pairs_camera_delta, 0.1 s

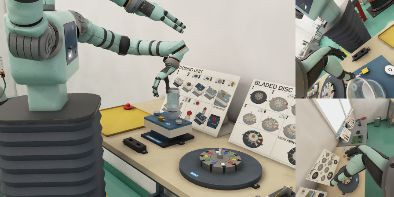R 70 -231 1041, 62 22 76, 59 51 -63, 81, tips 13 -10 103, 18 89 104, 3 90 105. L 63 -27 1507, 3 96 27, 70 -22 68, 56, tips 12 -9 105, 20 -77 105, 5 -77 105. Base. Camera 610, -2 -96 -27

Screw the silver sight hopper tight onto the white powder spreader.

R: position x=+1 y=+0 z=+2 rotation rx=-0.1 ry=+0.0 rz=+0.1 | L: position x=-5 y=-5 z=+23 rotation rx=-0.1 ry=-0.3 rz=+0.3 grip=+6 thumb thumb_x=+6 thumb_y=+7 thumb_z=+0 index index_x=+0 index_y=-1 index_z=+0 middle middle_x=+0 middle_y=-1 middle_z=+0 | base forward=+0 left=+0 turn_left=+0.0
